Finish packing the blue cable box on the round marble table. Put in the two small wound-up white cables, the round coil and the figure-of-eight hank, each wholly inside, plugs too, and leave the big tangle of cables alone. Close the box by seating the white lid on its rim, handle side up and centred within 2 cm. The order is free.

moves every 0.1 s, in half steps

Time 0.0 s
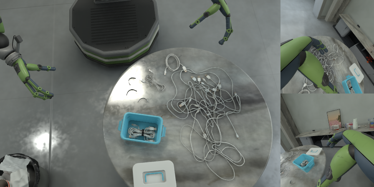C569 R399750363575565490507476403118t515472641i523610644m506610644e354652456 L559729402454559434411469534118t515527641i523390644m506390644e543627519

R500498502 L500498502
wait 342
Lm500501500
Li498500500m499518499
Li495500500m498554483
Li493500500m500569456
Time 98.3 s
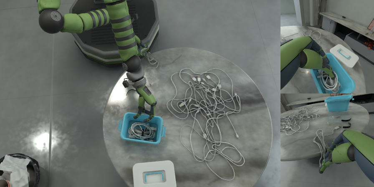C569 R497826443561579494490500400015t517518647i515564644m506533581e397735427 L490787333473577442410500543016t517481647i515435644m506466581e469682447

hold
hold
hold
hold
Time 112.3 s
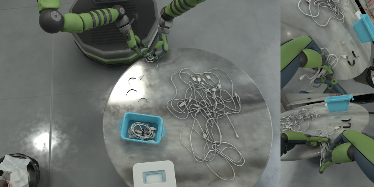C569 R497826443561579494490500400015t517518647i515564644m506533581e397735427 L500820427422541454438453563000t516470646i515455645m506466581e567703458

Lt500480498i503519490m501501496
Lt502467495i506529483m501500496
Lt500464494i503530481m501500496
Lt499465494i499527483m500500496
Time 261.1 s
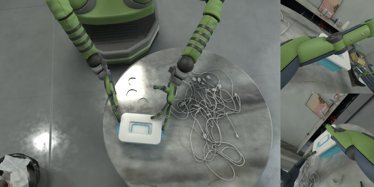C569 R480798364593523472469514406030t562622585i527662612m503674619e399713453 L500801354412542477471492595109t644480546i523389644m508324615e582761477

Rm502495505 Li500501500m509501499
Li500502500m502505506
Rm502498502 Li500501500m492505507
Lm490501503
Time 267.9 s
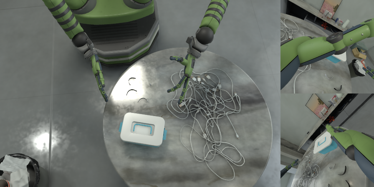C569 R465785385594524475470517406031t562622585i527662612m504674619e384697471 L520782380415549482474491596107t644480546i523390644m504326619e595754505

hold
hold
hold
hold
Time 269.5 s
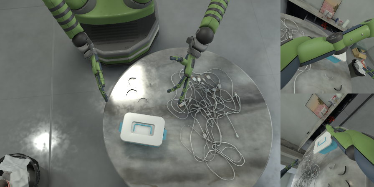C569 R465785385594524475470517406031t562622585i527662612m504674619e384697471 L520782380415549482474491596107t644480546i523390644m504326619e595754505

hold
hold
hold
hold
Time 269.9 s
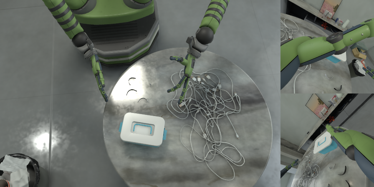C569 R465785385594524475470517406031t562622585i527662612m504674619e384697471 L520782380415549482474491596107t644480546i523390644m504326619e595754505

hold
hold
hold
hold
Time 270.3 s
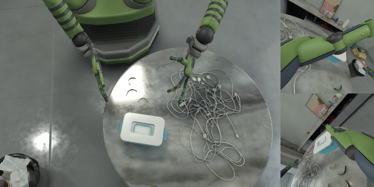C569 R465785385594524475470517406031t562622585i527662612m504674619e384697471 L520782380415549482474491596107t644480546i523390644m504326619e595754505

hold
hold
hold
hold
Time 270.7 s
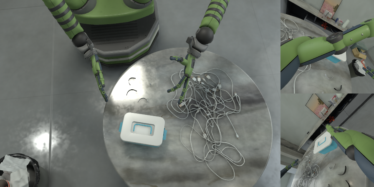C569 R465785385594524475470517406031t562622585i527662612m504674619e384697471 L520782380415549482474491596107t644480546i523390644m504326619e595754505

hold
hold
hold
hold
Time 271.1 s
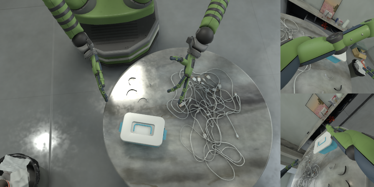C569 R465785385594524475470517406031t562622585i527662612m504674619e384697471 L520782380415549482474491596107t644480546i523390644m504326619e595754505

hold
hold
hold
hold
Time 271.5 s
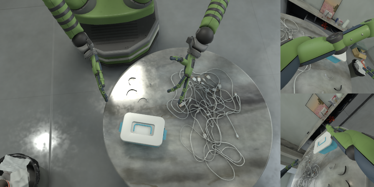C569 R465785385594524475470517406031t562622585i527662612m504674619e384697471 L520782380415549482474491596107t644480546i523390644m504326619e595754505

hold
hold
hold
hold
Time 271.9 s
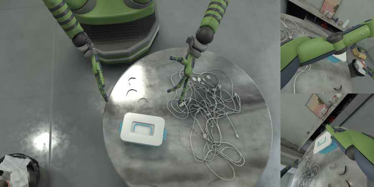C569 R465785385594524475470517406031t562622585i527662612m504674619e384697471 L520782380415549482474491596107t644480546i523390644m504326619e595754505

hold
hold
hold
hold
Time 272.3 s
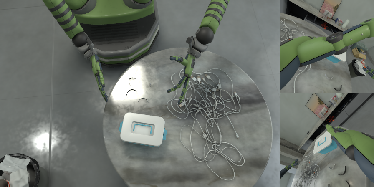C569 R465785385594524475470517406031t562622585i527662612m504674619e384697471 L520782380415549482474491596107t644480546i523390644m504326619e595754505

hold
hold
hold
hold
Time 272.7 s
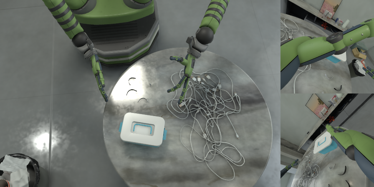C569 R465785385594524475470517406031t562622585i527662612m504674619e384697471 L520782380415549482474491596107t644480546i523390644m504326619e595754505

hold
hold
hold
hold
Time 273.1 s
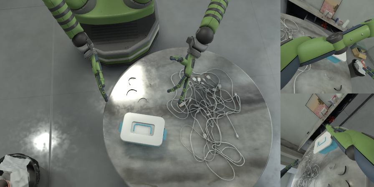C569 R465785385594524475470517406031t562622585i527662612m504674619e384697471 L520782380415549482474491596107t644480546i523390644m504326619e595754505

hold
hold
hold
hold
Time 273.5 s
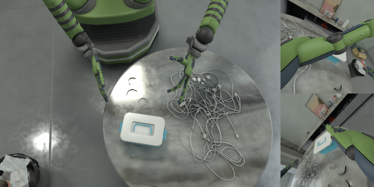C569 R465785385594524475470517406031t562622585i527662612m504674619e384697471 L520782380415549482474491596107t644480546i523390644m504326619e595754505

hold
hold
hold
hold
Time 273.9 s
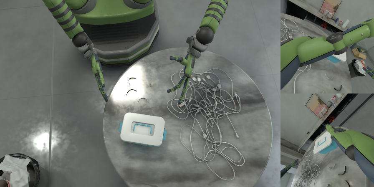C569 R465785385594524475470517406031t562622585i527662612m504674619e384697471 L520782380415549482474491596107t644480546i523390644m504326619e595754505

hold
hold
hold
hold
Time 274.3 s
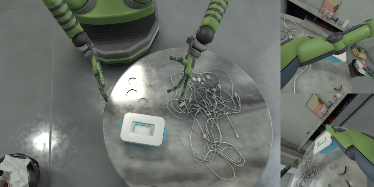C569 R465785385594524475470517406031t562622585i527662612m504674619e384697471 L520782380415549482474491596107t644480546i523390644m504326619e595754505

hold
hold
hold
hold
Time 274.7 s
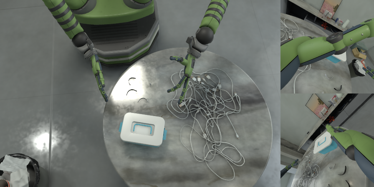C569 R465785385594524475470517406031t562622585i527662612m504674619e384697471 L520782380415549482474491596107t644480546i523390644m504326619e595754505

hold
hold
hold
hold
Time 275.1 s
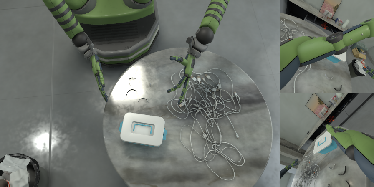C569 R465785385594524475470517406031t562622585i527662612m504674619e384697471 L520782380415549482474491596107t644480546i523390644m504326619e595754505

hold
hold
hold
hold
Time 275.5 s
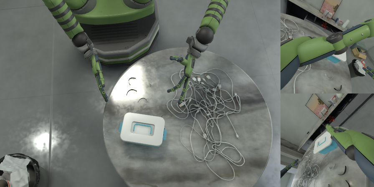C569 R465785385594524475470517406031t562622585i527662612m504674619e384697471 L520782380415549482474491596107t644480546i523390644m504326619e595754505

hold
hold
hold
hold
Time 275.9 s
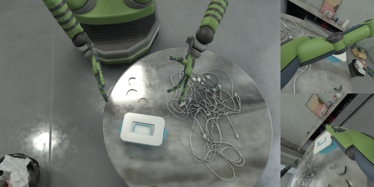C569 R465785385594524475470517406031t562622585i527662612m504674619e384697471 L520782380415549482474491596107t644480546i523390644m504326619e595754505

L482510498
L464526497
L442546493
L426560491e475468460
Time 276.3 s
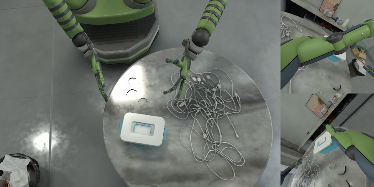C569 R465785385594524475470517406031t562622585i527662612m504674619e384697471 L515787379415549482474491596107t644480546i523390644m504326619e594753502

L414570489e463454449
L412572489
L420566485
L432554481
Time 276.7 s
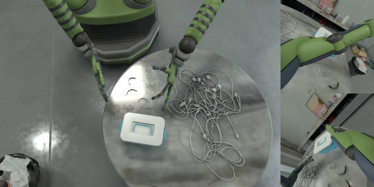C569 R465785385594524475470517406031t562622585i527662612m504674619e384697471 L501798376415549482474490596107t644480546i523390644m504326619e588746494

L452534477
L470518476
L486506476
L492500478
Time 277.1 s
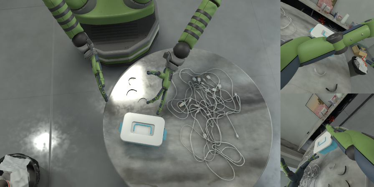C569 R465785385594524475470517406031t562622585i527662612m504674619e384697471 L497801373415549482475491596107t644480546i523390644m504326619e582743487

L496500478
L496498480
hold
hold
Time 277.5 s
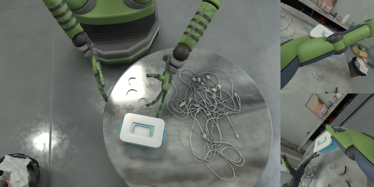C569 R465785385594524475470517406031t562622585i527662612m504674619e384697471 L496801370415549482474491596107t644480546i523390644m504326619e582744484

Lm500499499
L498498500m501499499
hold
hold
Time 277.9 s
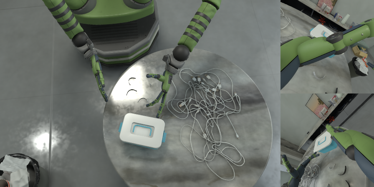C569 R465785385594524475470517406031t562622585i527662612m504674619e384697471 L496802369415549482474491596108t644480546i523390644m504326618e581744484

Lm501500500
Lm500501501
hold
Lm499502502
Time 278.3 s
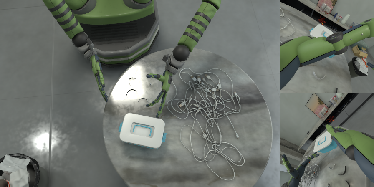C569 R465785385594524475470517406031t562622585i527662612m504674619e384697471 L496801369415549482474491596107t644480546i523390644m505326619e581744484

Lm499501501
Lm499500500
Lm500499499
hold
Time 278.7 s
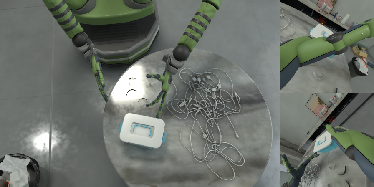C569 R465785385594524475470517406031t562622585i527662612m504674619e384697471 L496801369415549482474491596107t644480546i523390644m504327619e582745484

hold
Lm501499499
hold
Lm502498498
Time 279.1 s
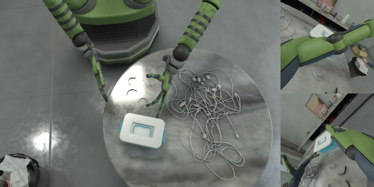C569 R465785385594524475470517406031t562622585i527662612m504674619e384697471 L496802369415549482474491596107t644480546i523390644m504326619e582745484

hold
Lm501500499
Lm499501501
Lm498502502
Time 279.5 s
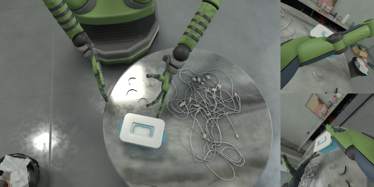C569 R465785385594524475470517406031t562622585i527662612m504674619e384697471 L496801369415549482474491596108t644480546i523390644m505326618e582745484

Lm499501501
hold
hold
hold
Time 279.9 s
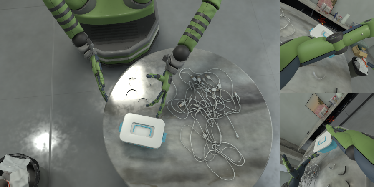C569 R465785385594524475470517406031t562622585i527662612m504674619e384697471 L496801369415549482474491596107t644480546i523390644m504327619e582745484

hold
hold
hold
hold
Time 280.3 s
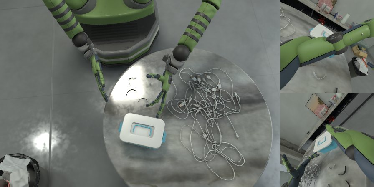C569 R465785385594524475470517406031t562622585i527662612m504674619e384697471 L496801369415549482474491596107t644480546i523390644m504327619e582745484

hold
hold
hold
hold
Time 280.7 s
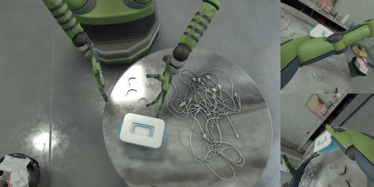C569 R465785385594524475470517406031t562622585i527662612m504674619e384697471 L496802369415549482474491596107t644480546i523390644m504327619e582745484

hold
hold
hold
hold
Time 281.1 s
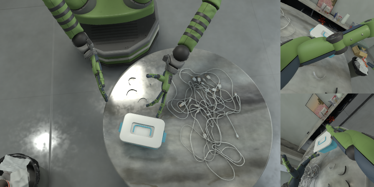C569 R465785385594524475470517406031t562622585i527662612m504674619e384697471 L496802369415549482474491596107t644480546i523390644m504327619e582745484

hold
hold
hold
hold
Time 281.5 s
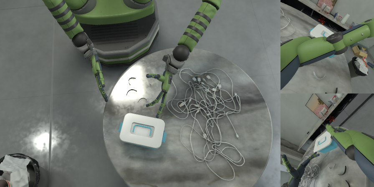C569 R465785385594524475470517406031t562622585i527662612m504674619e384697471 L496802369415549482474491596107t644480546i523390644m504327619e582745484

hold
hold
hold
hold
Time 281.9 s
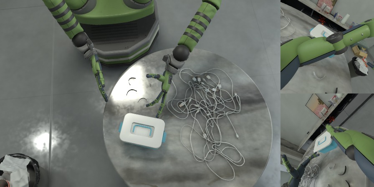C569 R465785385594524475470517406031t562622585i527662612m504674619e384697471 L496802369415549482474491596107t644480546i523390644m504327619e582745484

hold
hold
hold
hold
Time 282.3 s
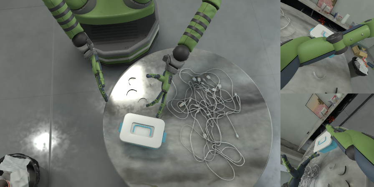C569 R465785385594524475470517406031t562622585i527662612m504674619e384697471 L496802369415549482474491596107t644480546i523390644m504327619e582745484

hold
hold
hold
hold
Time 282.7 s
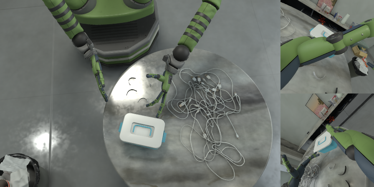C569 R465785385594524475470517406031t562622585i527662612m504674619e384697471 L496802369415549482474491596107t644480546i523390644m504327619e582745484

hold
hold
hold
hold
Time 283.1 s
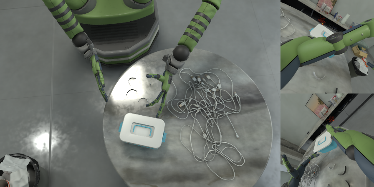C569 R465785385594524475470517406031t562622585i527662612m504674619e384697471 L496802369415549482474491596107t644480546i523390644m504327619e582745484

hold
hold
hold
hold
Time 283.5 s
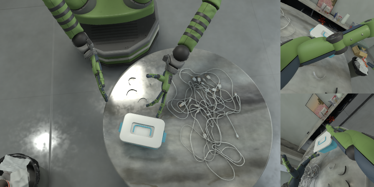C569 R465785385594524475470517406031t562622585i527662612m504674619e384697471 L496802369415549482474491596107t644480546i523390644m504327619e582745484

hold
hold
hold
hold
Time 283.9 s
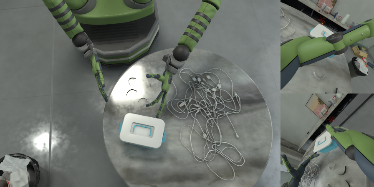C569 R465785385594524475470517406031t562622585i527662612m504674619e384697471 L496802369415549482474491596107t644480546i523390644m504327619e582745484

hold
hold
hold
hold
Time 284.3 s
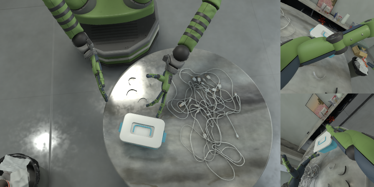C569 R465785385594524475470517406031t562622585i527662612m504674619e384697471 L496801369415549482474491596107t644480546i523390644m504327619e582745484

hold
hold
hold
hold
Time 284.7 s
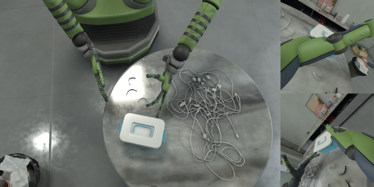C569 R465785385594524475470517406031t562622585i527662612m504674619e384697471 L496802369415549482474491596107t644480546i523390644m504327619e582745484

hold
hold
hold
hold
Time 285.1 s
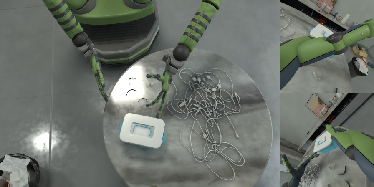C569 R465785385594524475470517406031t562622585i527662612m504674619e384697471 L496802369415549482474491596107t644480546i523390644m504327619e582745484

hold
hold
hold
hold
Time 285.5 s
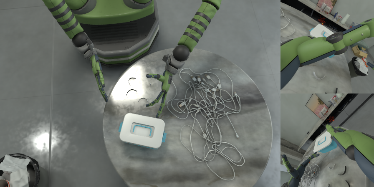C569 R465785385594524475470517406031t562622585i527662612m504674619e384697471 L496801369415549482474491596107t644480546i523390644m504327619e582745484

hold
hold
hold
hold
